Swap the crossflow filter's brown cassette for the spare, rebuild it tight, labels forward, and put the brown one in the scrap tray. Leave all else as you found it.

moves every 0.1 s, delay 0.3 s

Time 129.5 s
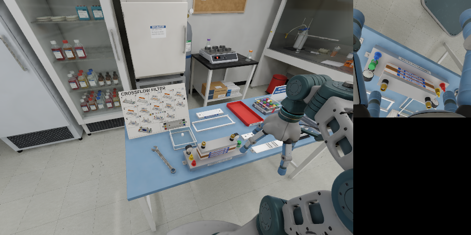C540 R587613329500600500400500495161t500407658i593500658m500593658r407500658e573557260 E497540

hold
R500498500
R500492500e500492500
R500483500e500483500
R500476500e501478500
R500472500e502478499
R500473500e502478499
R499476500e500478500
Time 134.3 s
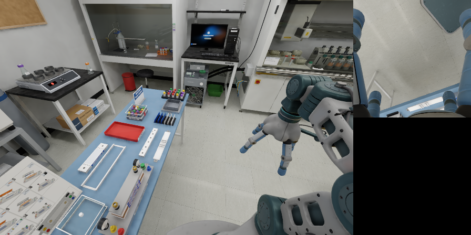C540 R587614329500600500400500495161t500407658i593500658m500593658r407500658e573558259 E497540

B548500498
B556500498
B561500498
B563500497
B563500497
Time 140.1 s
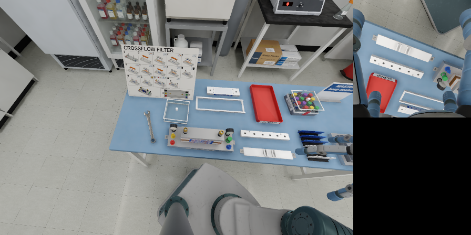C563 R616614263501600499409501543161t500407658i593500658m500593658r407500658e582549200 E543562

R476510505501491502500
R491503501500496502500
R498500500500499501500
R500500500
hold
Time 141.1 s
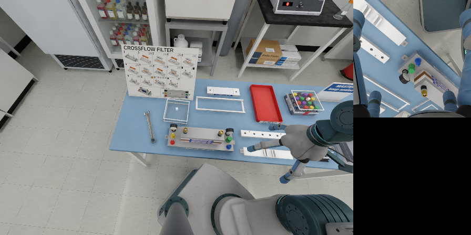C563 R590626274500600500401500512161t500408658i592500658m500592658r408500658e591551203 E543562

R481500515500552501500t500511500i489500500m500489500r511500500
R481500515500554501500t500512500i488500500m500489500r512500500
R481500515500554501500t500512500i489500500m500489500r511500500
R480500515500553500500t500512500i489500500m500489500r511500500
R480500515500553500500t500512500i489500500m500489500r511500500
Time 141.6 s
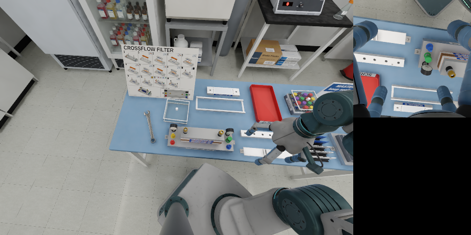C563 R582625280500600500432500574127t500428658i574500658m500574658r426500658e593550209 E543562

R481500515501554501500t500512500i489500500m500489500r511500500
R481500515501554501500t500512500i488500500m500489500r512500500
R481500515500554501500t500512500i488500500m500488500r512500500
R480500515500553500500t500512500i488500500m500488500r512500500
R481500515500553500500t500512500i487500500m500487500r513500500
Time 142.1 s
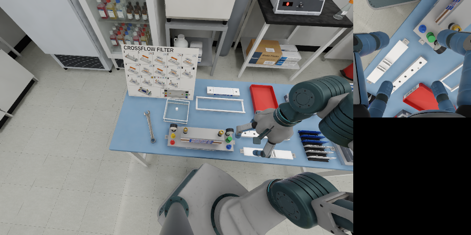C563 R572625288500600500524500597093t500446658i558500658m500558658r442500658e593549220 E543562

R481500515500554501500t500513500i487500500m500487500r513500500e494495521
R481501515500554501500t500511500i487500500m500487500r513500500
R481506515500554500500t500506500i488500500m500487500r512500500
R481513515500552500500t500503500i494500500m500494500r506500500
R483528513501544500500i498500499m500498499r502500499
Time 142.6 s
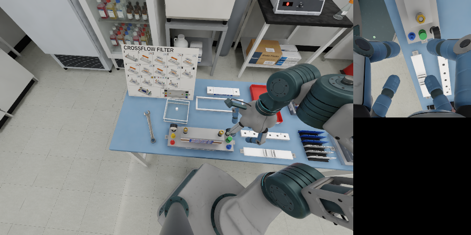C563 R561625296500600500594500533056t500465658i539500658m500540658r461500658e590547231 E543562

R488538508501534500500i498500500m500498500r502500500
R494535504501519501500i498500500r502500500
R498525501500507501500i498500500r502500500
R500513499
R500504500
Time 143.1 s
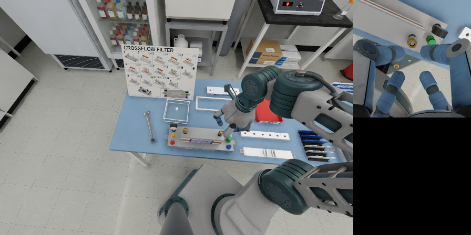C563 R552636303500600500587500451039t500472658i530500658m500530658r470500658e584546244 E543562

hold
hold
hold
R500501500501499500500
R501508501501492500500
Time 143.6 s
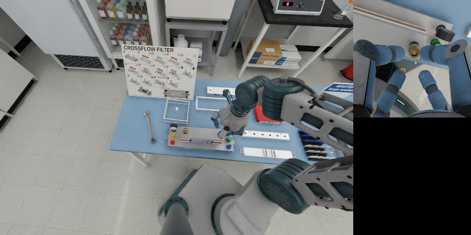C563 R552643304499600499584500446037t500472658i528500658m500528658r472500658e582546246 E543562

R502515501500486500500
R502517501500487499500
R502516501500492499500
R501515500500496500500
R500513500
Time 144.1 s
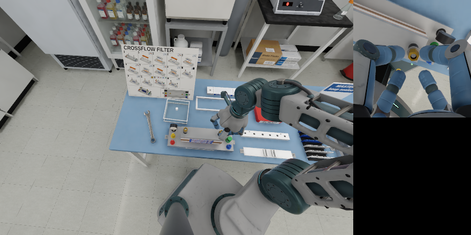C563 R552646304499600500589501455037t500472658i528500658m500528658r472500658e581546248 E543562

R500508500
hold
hold
Rt500507500i494500500m500493500r506500500
Rt500513500i488500500m500487500r512500500
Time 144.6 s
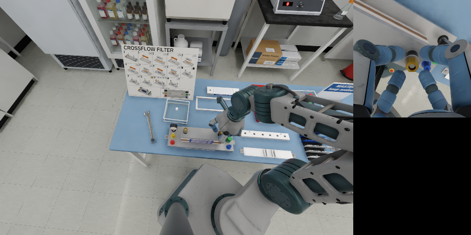C563 R552653304500600500593500462037t500472658i528500658m500528658r472500658e579546252 E543562

Ri488500500m500487500r512500500
Rt500509496i487500494m500486494r513500494
Rt500518489i472500483m500472482r528500483
Rt500518488i474500483m500472481
Rt500523485i468500477m500466475r533500477
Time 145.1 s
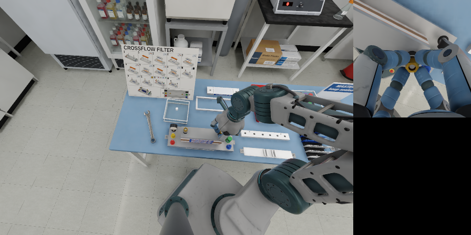C563 R552653304500600500593500462016t500483658i518500658m500518658r482500658e579546252 E543562

Rt500528480i460500467m500459465r540500467
Rt500529480i459500466m500458464r541500466
Rm500457464
R501498500
R501498500500496500500
R501498500500476500500
R501498500501454500500
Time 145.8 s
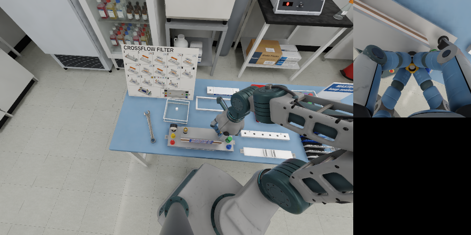C563 R552654304500600500593500462011t500485656i515500656m500515656r485500656e579546252 E543562

R501498500501443500500
R501498500500440500500
R501498500500440500500
R501498500500440500500
R501498500500440500500
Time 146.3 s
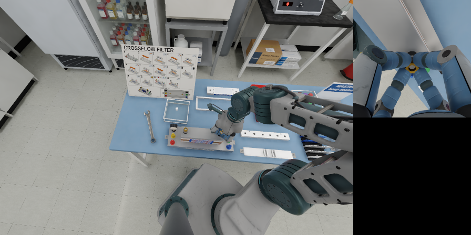C563 R552654304500600500596500527011t500485656i515500656m500515656r485500656e580546252 E543562

R501498500500440500500
R501498500500440500500
R501498500500440500500
R501498500500440499500
R501498500500440499500
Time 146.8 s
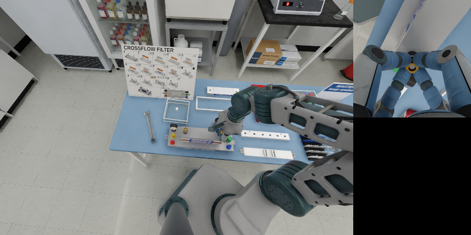C563 R552654304500600500520500598011t500485656i515500656m500515656r485500656e580546252 E543562

R501498500500440500500
R501498500500441500500
R500498500500441500500
R500498500500441500500
R500498500501440500500
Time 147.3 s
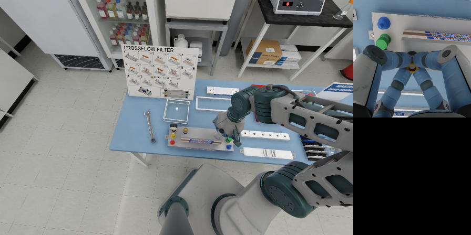C563 R553654304500600500422500563011t500485656i515500656m500515656r485500656e580546252 E543562

R500498500501440500500
R500498500500441499500
R500498500500441499500
R500498500501440500500
R500498500501440500500
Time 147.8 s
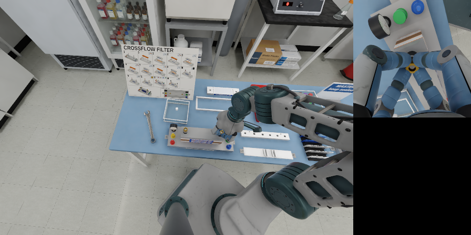C563 R552654304499600500408500460011t500485656i515500656m500515656r485500656e580546252 E543562

R500498500500441500500t500528481m500457463r541499465
R500498500500445500500t500522486i467500476m500465474r533500476
R500498500501465500500t500508496i488500493m500487493r512500493
R500498500501486500500t500499500i501500500m500501500r499500500
Rt500497500i503500500m500503500r497500500
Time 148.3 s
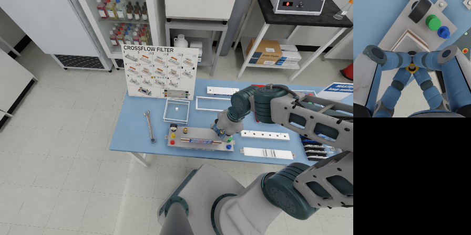C563 R552654304500600500492500400011t500485656i515500656m500515656r485500656e580547252 E543562

Rt500495500i505500500m500505500r495500500
Rt500488500i511500500m500512499r489500500
Rt500489501i511500501m500511500r489500501
Rt500493501i508500501m500507500r492500501
R500500500500504500500i501500501m500501501r499500501
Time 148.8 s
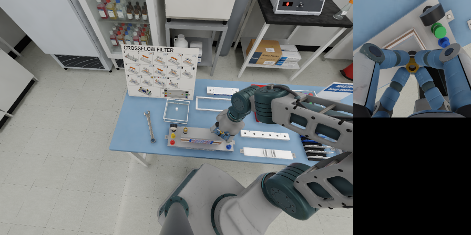C563 R552653304500600500514500401021t500480656i519500656m500520657r481500656e580547252 E543562

R500500500500525500500t500508497i486500495m500486495r514500495
R500500500500547500500t500503500i497500500m500497500r503500500
R500500500500557500500t500510496i485500493m500485493r515500493
R501500499499559500500t500498502i505500502m500504502r495500502
R501500499499559500500t500506497i489500495m500489495r511500495
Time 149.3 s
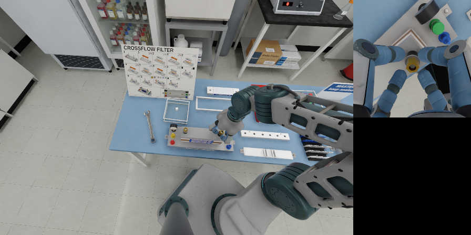C563 R552653304500600501490501401029t500475656i522500655m500522655r478500656e580546252 E543562

R500500500500559500500t500512494i479500489m500480490r521500489
R500500500500559500500t500497502i506500503m500507503r494500503
R500499501500560501500t500492504i512500505m500511505r489500504
R501500501500560501500t500490505i514500505m500513505r488500504
R501500500500560500500t500496501i507500502m500506502r493500502
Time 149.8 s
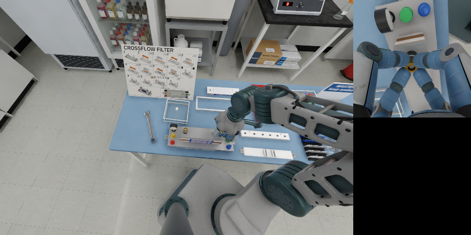C563 R552653304500600500407500462014t500483653i515500653m500516653r484500654e580546252 E543562

R500500500500559500500i501500500m500501500r499500500
R499500500500559500500t500501500
R500500500500559501500t500501500
R500500500499559501500i499500500m500499500r501500500e503501501
R500500500499559501500
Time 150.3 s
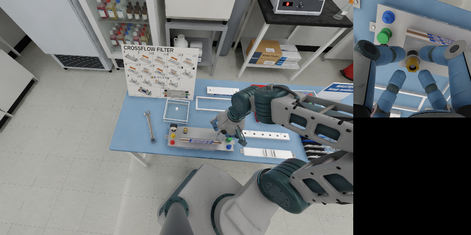C563 R553653304500600501424500565034t500474657i527500658m500527658r473500658e580546251 E543562

R501500499500560500500
R499500500500560500500
R499500500500559500500
R501500500500559501500
R501500500500559501500
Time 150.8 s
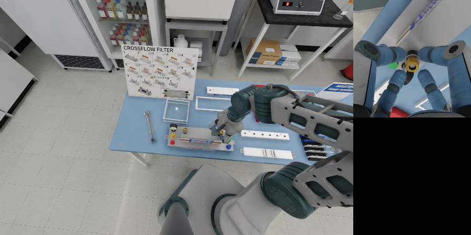C563 R552653304500600500523500597033t500474657i526500657m500526658r474500657e580546252 E543562

R500499500500559500500
R500499500500560500500t500505500i495500500m500494500r505500500
R500500500500560500500
R500500500500555500500t500505500i495500500m500494500r505500500
R500500500500535500500t500505500i495500500m500494500r505500500
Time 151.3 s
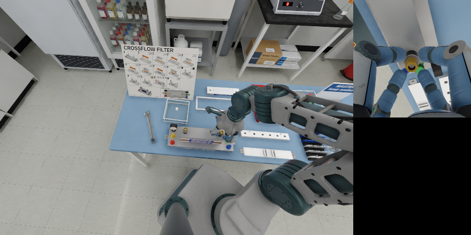C563 R552653304500600500597500525032t500474657i526500658m500526658r474500657e580546252 E543562

Rt500504500i495500500r505500500
R500500500500502500500t500508496i488500494m500488494r512500494
R500500500500496500500t500517491i474500485m500474484r526500485
R500500500500476500500t500511494i482500490m500482490r518500490
R500499500500454500500t500511494i482500490m500482490r518500490
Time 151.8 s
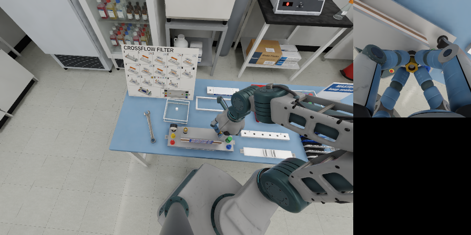C563 R552653304500600500593500462016t500482658i518500658m500517658r481500658e579546252 E543562

R500499500500442500500t500514492i477500486m500477486r523500486
R500499500500440500500t500517490i474500483m500474483r527500483
R500499500500440500500i473500483m500473483
R500498500500441500500t500517490i472500482m500473482r528500482
R500498500500441500500m500472482
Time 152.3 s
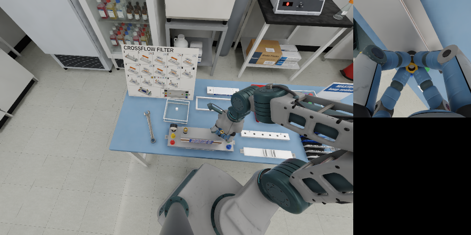C563 R552654304500600500596500528012t500484656i516500656m500515656r484500656e579546252 E543562

R500499500500441500500
R500499499500440500500
R501498499500440500500
R501498500500441500500
R501499500500441500500
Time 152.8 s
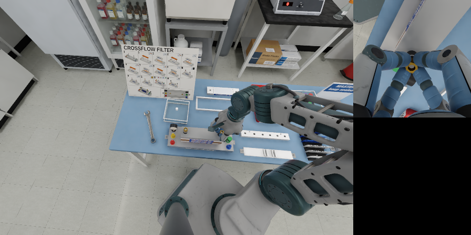C563 R552653304500600500520500598011t500485656i516500656m500514656r484500656e580546252 E543562

R501499500501441500500
R501498500501441500500
R501498500500441499500
R501499500500440499500
R501499500500440499500
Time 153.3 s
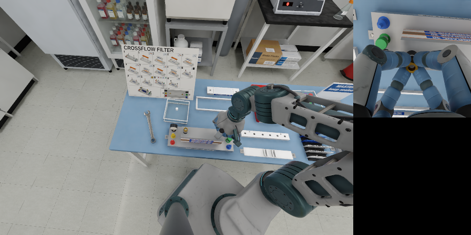C563 R552653304499600500422499563011t500485656i516500656m500515656r484500656e580546252 E543562

R501498500501441500500
R501499500500441500500
R501499500500441500500
R501498501501441499500
R501498501501441500500t500513493i479500487m500479487r521500487
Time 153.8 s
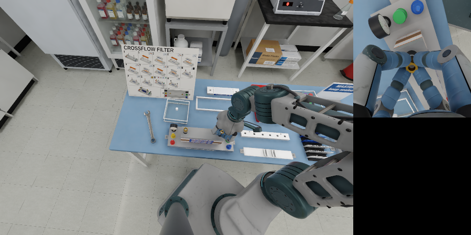C563 R552653304500600500408500460011t500485656i516500656m500515656r484500656e580546252 E543562

R500499501501440500500t500504498i493500496m500493496r507500496
R500499501500444500500t500499500i501500500m500501500r499500500
R500499500500465500500t500497500i503500500m500503500r497500500
R500499500500487500500t500495500i505500500m500504500r495500500
Rt500493500i506500500m500507500r494500500
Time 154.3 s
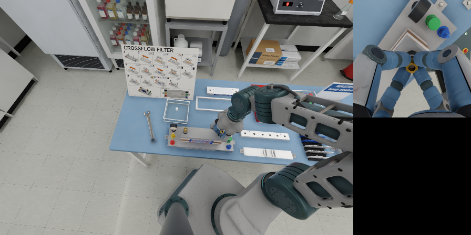C563 R552653304500600500493500400013t500484656i517500656m500516657r483500656e580546252 E543562

Rt500495501m500507500
Ri503500501m500505501
Rt500499501r499500501
R500500500500504500500
R500500500500524500500i501500500
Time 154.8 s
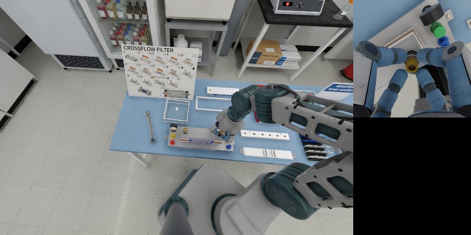C563 R552653304500600500514500401029t500476657i523500657m500524657r476500657e580547252 E543562

R500500500500546500500
R500500500500557500500
R500500500500559500500
R500500500500560500500
R500500500500560500500
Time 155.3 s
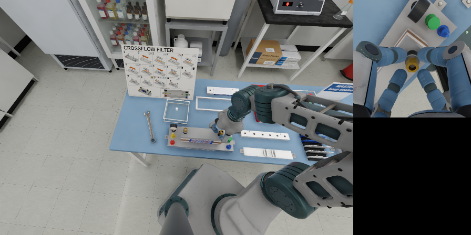C563 R552653304500600500469500405030t500476657i525500657m500525658r476500658e580546252 E543562

R500500500500559500500
R500500500500559500500
R501500500500559501500
R501500500500560501500
R500500500499560501500
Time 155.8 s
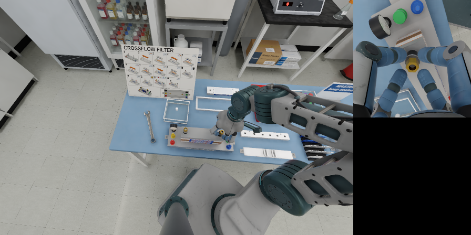C563 R552653304500600501400500494030t500476657i525500657m500525658r476500658e580546251 E543562

R500500500499559500500e502502501
R500500500500559500500
R501499499500559500500
R499499500500559501500
R499500500500559501500
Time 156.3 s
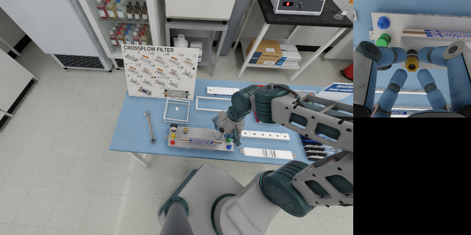C563 R553653304500600500440500580030t500476657i525500657m500525658r476500658e580546251 E543562

R500500499500560500500
R500500500500560500500
R500500501500559501500
R500500500500559501500
R500500499500559500500
